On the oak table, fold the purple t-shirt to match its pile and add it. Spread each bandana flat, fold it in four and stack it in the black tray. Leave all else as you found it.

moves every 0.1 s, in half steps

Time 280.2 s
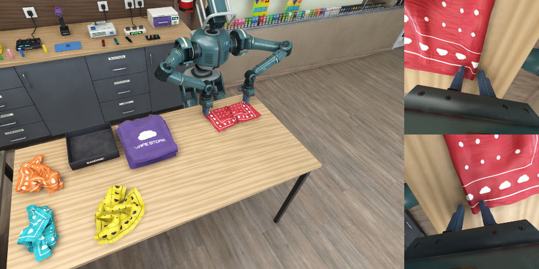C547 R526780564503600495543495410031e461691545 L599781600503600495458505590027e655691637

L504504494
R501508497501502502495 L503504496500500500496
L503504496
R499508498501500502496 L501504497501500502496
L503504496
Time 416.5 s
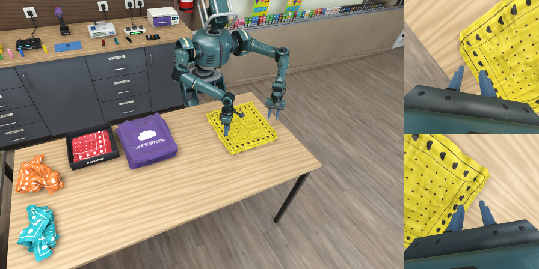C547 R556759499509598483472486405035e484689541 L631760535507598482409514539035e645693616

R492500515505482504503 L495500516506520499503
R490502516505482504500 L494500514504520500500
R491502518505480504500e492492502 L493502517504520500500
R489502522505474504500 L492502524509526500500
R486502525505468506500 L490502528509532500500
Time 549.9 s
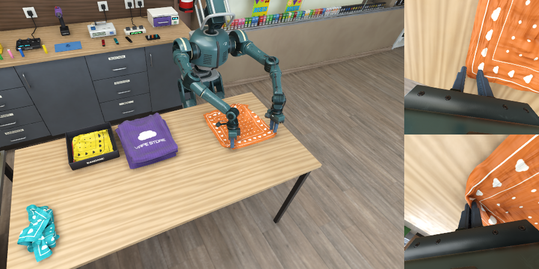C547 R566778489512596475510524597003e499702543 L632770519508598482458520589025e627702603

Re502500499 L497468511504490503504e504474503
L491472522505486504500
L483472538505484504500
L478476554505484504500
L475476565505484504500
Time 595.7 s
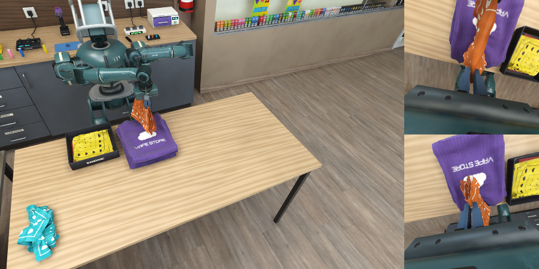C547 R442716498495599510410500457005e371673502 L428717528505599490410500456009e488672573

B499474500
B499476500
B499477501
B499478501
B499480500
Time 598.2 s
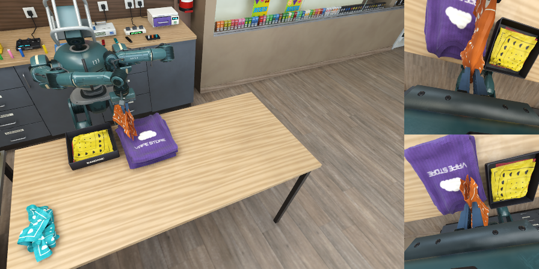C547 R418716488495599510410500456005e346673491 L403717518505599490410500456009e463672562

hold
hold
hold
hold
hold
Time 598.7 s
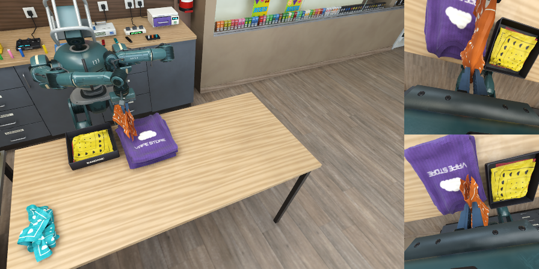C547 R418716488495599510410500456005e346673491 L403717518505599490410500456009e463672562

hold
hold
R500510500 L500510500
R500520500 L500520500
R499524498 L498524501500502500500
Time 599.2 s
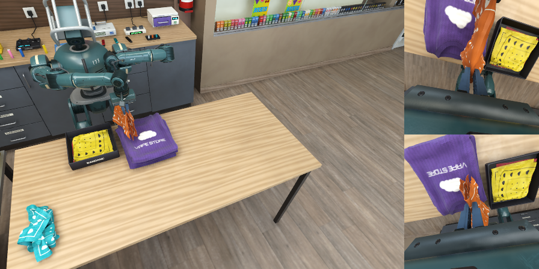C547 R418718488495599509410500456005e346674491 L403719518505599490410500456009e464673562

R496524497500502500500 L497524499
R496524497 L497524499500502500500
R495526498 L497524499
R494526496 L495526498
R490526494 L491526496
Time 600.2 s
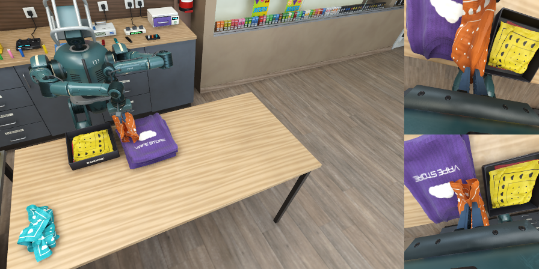C547 R412731485496599509410500457005e338679482 L397732515504599491410500457009e461678554

R470506486 L470506486
R468504485 L468504485
R465504484 L465504484
R464504483 L463504485
R464504483 L462504483e469490466
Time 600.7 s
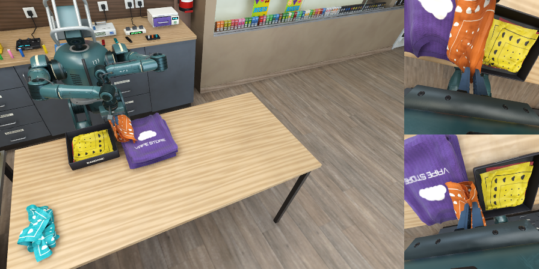C547 R403733481496599509410500457005e329678476 L388733511505599491410500457009e455677545

R462504483 L462504483e470492468
R462504483 L462504483e468494469
R462504483 L462504483
R464504483 L464504483
R463504481 L462504483
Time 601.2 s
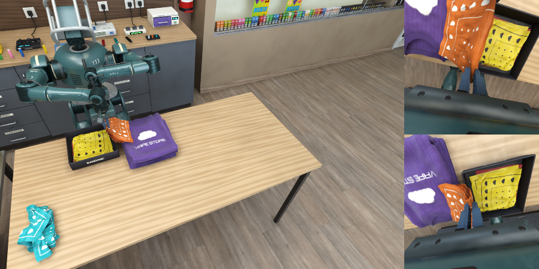C547 R392734476496599509410500457005e319678472 L378734506505599491410500457009e446675536

R461506482 L462506483
R462506483 L462506483
R465506484 L463508485
R465510484502500499500 L465510484
R465514484 L467512483
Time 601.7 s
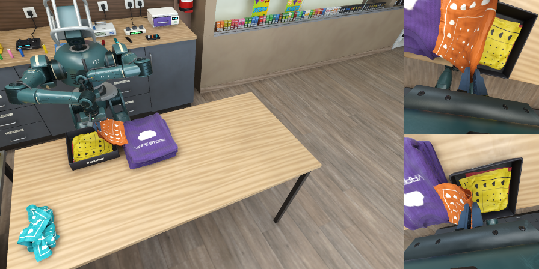C547 R382736471496599510410501457005e309679468 L368737502505599491410500457009e436676529

R467516483 L467516483501502497500
R468520485501500497500 L468520485
R468524485 L469524487501500497500
R469526487 L469526487
R470524486502500499500 L470524486502500499500
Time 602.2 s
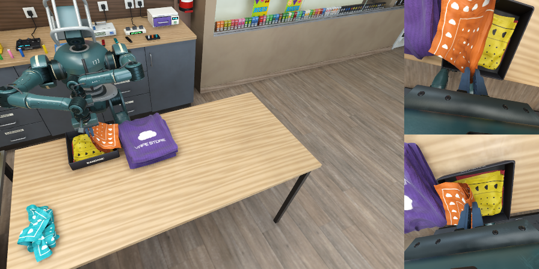C547 R373742467498599510410502457005e299683466 L359742498507599491409503458009e426679522

R473524487501500497500 L471524488501500497500
R473524487501500497500 L471524488501500497500
R471524488503500496500 L471524488501500497500
R473524487503500496500 L474524489501500497500
R476526488501500497500 L474526489501500497500e465506489
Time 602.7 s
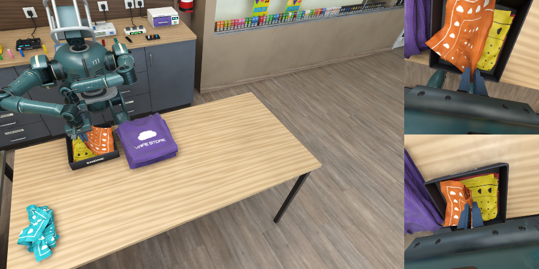C547 R366748463501599512410506458005e290687465 L351749494510599493409506458009e417682518

R477526490501500497500 L477526490501500497500
R477524490501500497500 L478524491503500496500
R479524490503500496500 L479524490
R479526490503500496500 L479524490501500497500
R482526491501500497500 L482526491501500497500
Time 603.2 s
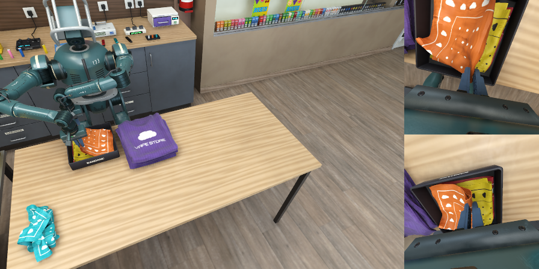C547 R360755461504599514410509458005e283691465 L345756491513599494410509458009e408686516

R483524493501500497500 L483526493501500497500
R485524492501500497500 L485524492501500497500
R486524494501500497500 L486524494501500497500
R488524495501500497500e487504502 L487524496
R488524495501500497500 L488524495502500499500
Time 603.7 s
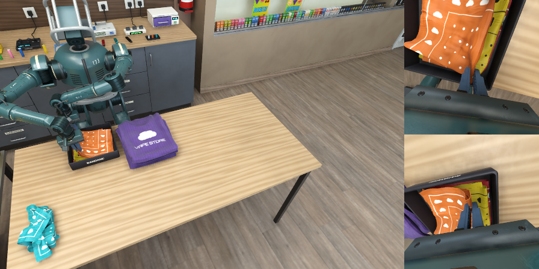C547 R355762459506599515410512458005e279694466 L341763489515599495410512458009e402690514

R491522496501500497500 L491524496501500497500
R492524497 L492522497
R494522496501500497500 L494520496
R495520496 L495520498502500499500
R496512497 L497512499
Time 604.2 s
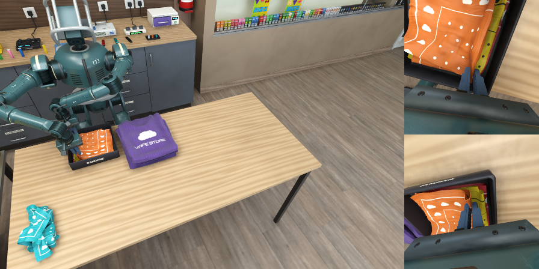C547 R353768458508598515410514458005e277697466 L339769488517599496410514458009e398694514

hold
L500500500
hold
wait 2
R503500501
hold
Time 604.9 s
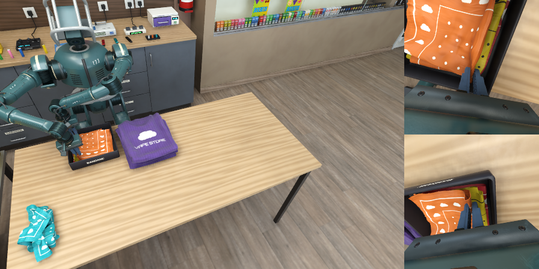C547 R353769458508598515410514458005e277697466 L339769488517599497410514458009e398694514

hold
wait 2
R500500500500500500510
R500502500500500500512 L500502500500500500510
L500502500500500500508
R500502500500500500521 L500502500500500500510
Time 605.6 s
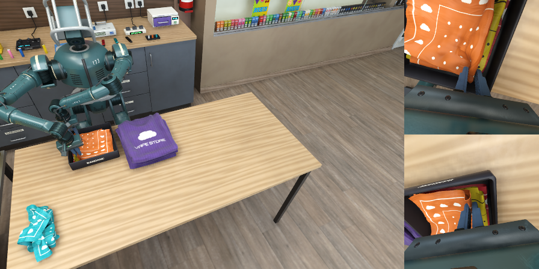C547 R354769458508598515410514458005e277697466 L339770488517599497410514458018e397694514

R500502500 L500502500
R500500500
R500486500 L500492500
R499468498499500503506 L497480499498500501500
R497458499 L497470499
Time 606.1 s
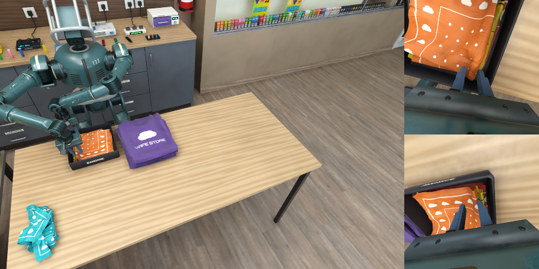C547 R353765458507599515410513458027e277696466 L339767488516599496410513458026e398694514

R497456499497500504500 L497468499499500503500
R496454497496502505500 L499468498
R495452496496502505500 L502466499499500503503e508476503
R494450488491504505503 L501464502499500503500
R493446477487508505504 L501462502497500504500
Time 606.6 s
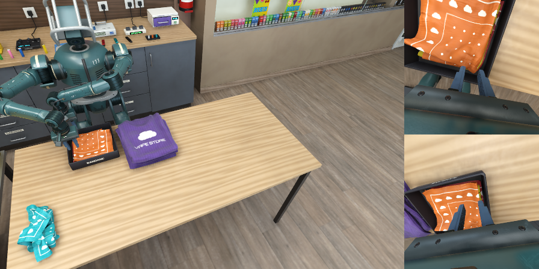C547 R352752455504600509409507460031e277689466 L339758488514599495410510458029e400688514

R492446466484510504500 L506460504497500504500
R489450456484510504500 L512458505498500505500
R489458452484510504500 L515458508
R489468452483510502500 L521458510497500504503
R489476452482512500500 L523460510498500505500
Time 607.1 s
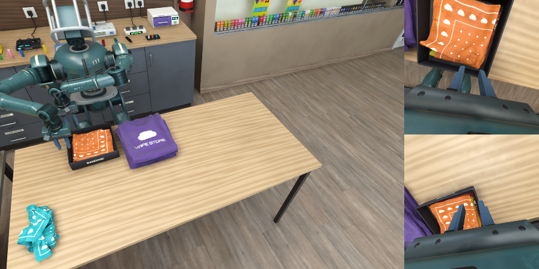C547 R349740443501600493405499469031e276683468 L343746490510599492409505458032e407682516

R488480450481514498504 L524466512498500505500
R488484446480514497500 L526470511
R487486444480514497504e494488505 L528474510499500503500e533480512
R489486443482514496500 L531478511
R488486441482514496500 L532480510500500500503
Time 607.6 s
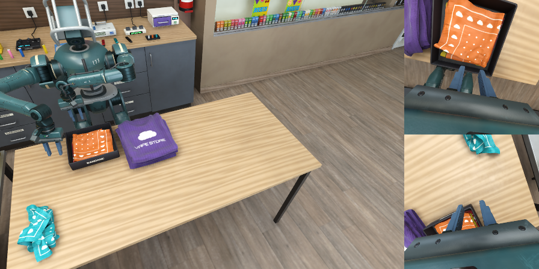C547 R346735428502597475402498482037e274680469 L350738493506599491409502458032e417678519

R488490441483512498500 L534480509500500500500
R486492442483512498500 L534482509
R489494443483512498500 L536486509499500503500
R489494443485510497503 L536488509
R490496446487510497500 L535492507
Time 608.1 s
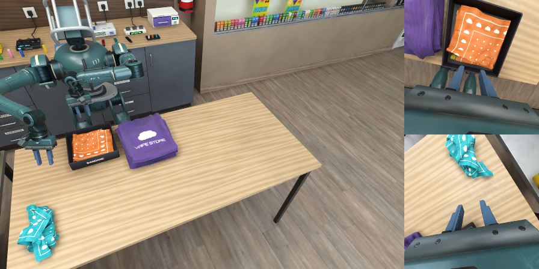C547 R343733412501592461400499493040e274681469 L360734496505599491409501458035e427676523

R490498449487510497500 L532494506500500500500
R491498453487508497500 L532494506
R492498459488506499500 L528496506
R494498476493504499500 L516498505
R498500492 L505500502
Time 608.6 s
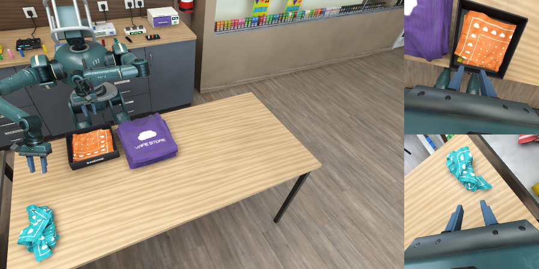C547 R341733402500588453400500500040e276682468 L366733498505599491409500458035e434676527

hold
hold
R495504489500492500500
R487510480500486500500
R482514473499482498500
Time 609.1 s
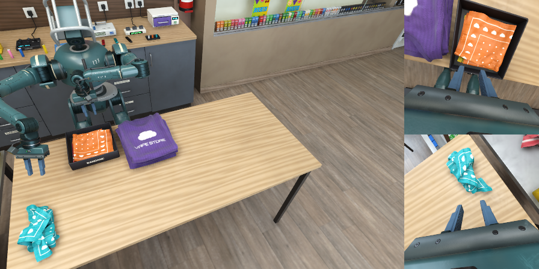C547 R339735399503588453400500493040e275683468 L366733497505599491409501458035e434676527

R483518471499478498500
R482520469499476498500
R482524469499474498503
R479528468499474498500
R480532470499472498500
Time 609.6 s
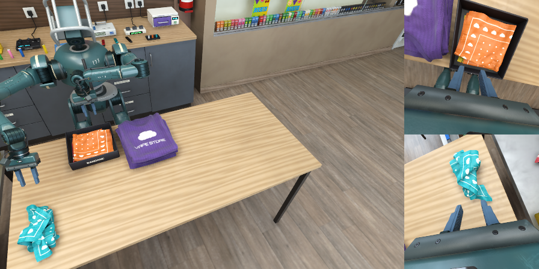C547 R334741391516588455405501470043e271688468 L366733497505599491409501458035e434676527

R483534471499472498500
R482536473500474500500
R483540475498476501500
R485542476498478501500
R487544480498482501500
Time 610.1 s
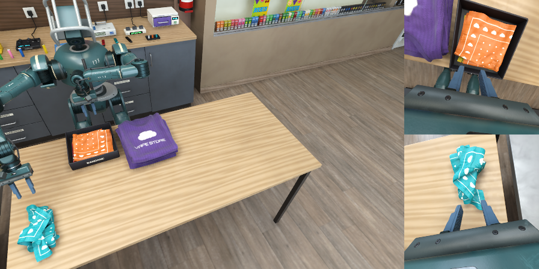C547 R329752384526587459414501449043e271696467 L366733497505599491409501458035e434676527

R489546483498482501500
R490546485500484500500
R493544486500486500500
R495540489499486503500
R494534492499488503500
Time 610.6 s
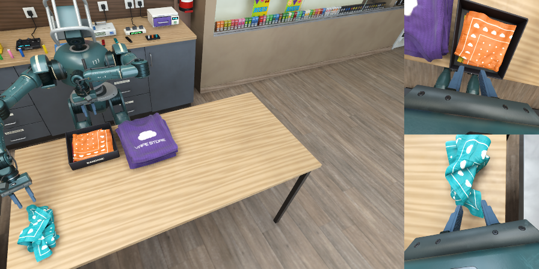C547 R327764380530588463422500437043e275703466 L366733497505599491409501458035e434676527

R497520495
hold
hold
hold
R497512504499496498500
R496524505499490498500
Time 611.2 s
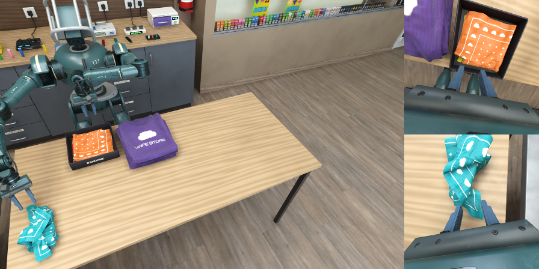C547 R327766380532587463424500435043e275705466 L366733497505599491409501458035e434676527

R494532505499488498500
R497534504496488497500
R497538504496488497500
R496538502499490498500
R500532500499494498500
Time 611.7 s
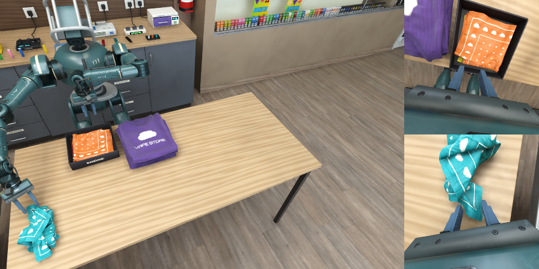C547 R325776381537586465432500427043e275711467 L366733497505599491409501458035e434676527

R500526500
R501516502
hold
R500504500500500500497
R500504500500500500509
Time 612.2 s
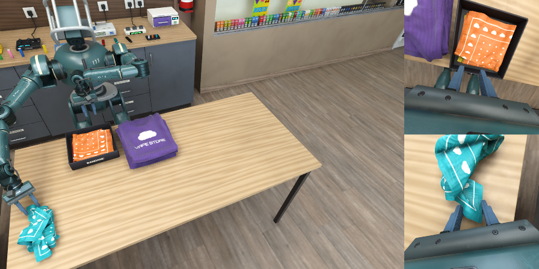C547 R325779381538586465432500427041e276713467 L366733497505599491409501458035e434676527

hold
hold
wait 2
R502504499
hold
hold
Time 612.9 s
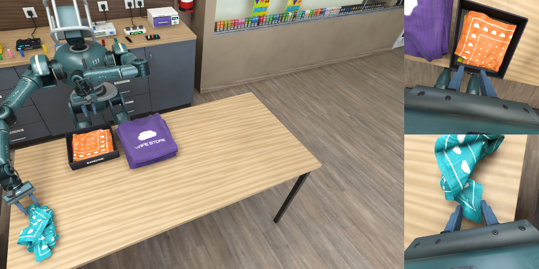C547 R325780381538586465432500427042e276714467 L366733497505599491409501458035e434676527

R500504500500500500496
hold
hold
hold
R499504498501502502496
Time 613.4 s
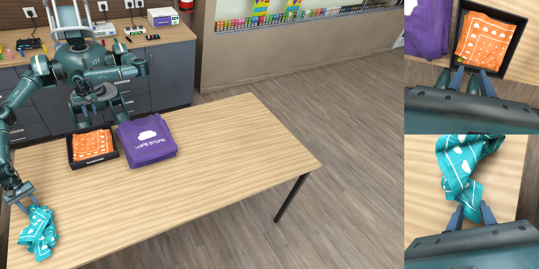C547 R325780381538586465432500427035e276714467 L366733497505599491409501458035e434676527

hold
R499504498498500501500
R499504498498500501496
hold
hold
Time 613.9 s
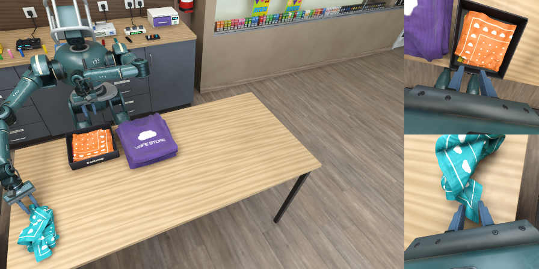C547 R326780381538586465432500427030e276713467 L366733498505599491409500458035e434676527

R498504496500500500496
hold
hold
hold
R499504498498500501496
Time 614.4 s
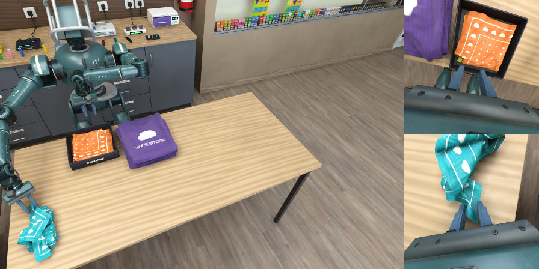C547 R326780381538586465432500427024e277714467 L366733497505599491409501458035e434676527

hold
hold
R498504496500502500496
hold
hold
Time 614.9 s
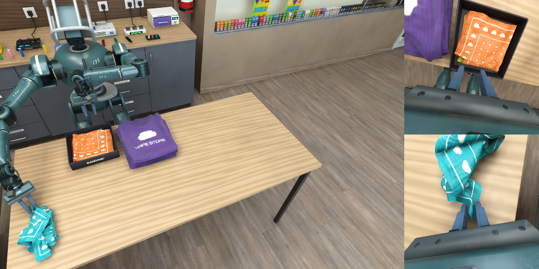C547 R326780381538586465432500427019e276714467 L366733497505599491409501458035e434676527

R499504498501500502496
hold
hold
R499504498498500501496
hold
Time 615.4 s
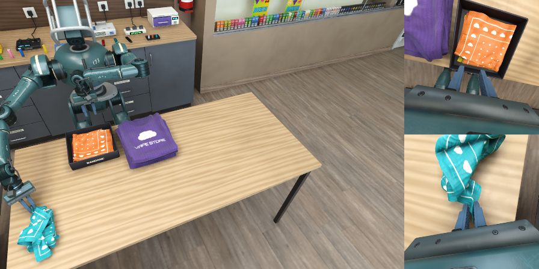C547 R326780381538586465432500427012e277713467 L366733498505599491409501458035e434676527

hold
R497504499500500500497
hold
R496504497
R498504496500500500497
